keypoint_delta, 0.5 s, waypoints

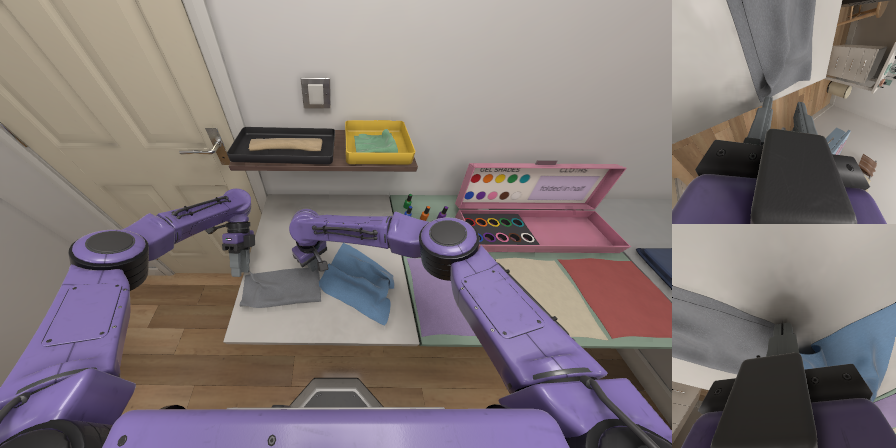R -78 660 374, 0 100 0, 76 0 65, 1. L -300 634 342, 1 72 -70, -19 -68 -70, 33. Base. Head 0 50. Camera 679, 0 77 64, 100 0 0

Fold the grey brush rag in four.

R500500500503499503496499497 L493475501505524516494519534 B500500500
